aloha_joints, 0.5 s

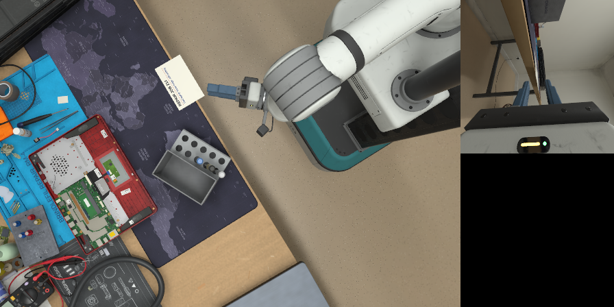R joints -94 80 118 45 -102 103, 184 492 4, 65 76 -1, 0 1 100, 32. Torso joints 519. Camera -31 573 933, 6 -4 -100, -52 -85 0
[-1.633, 1.401, 2.053, 0.793, -1.787, 1.790, 0.29, 0.519]

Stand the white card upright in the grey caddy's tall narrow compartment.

[-1.599, 1.390, 1.988, 0.758, -1.740, 1.723, 0.29, 0.519]
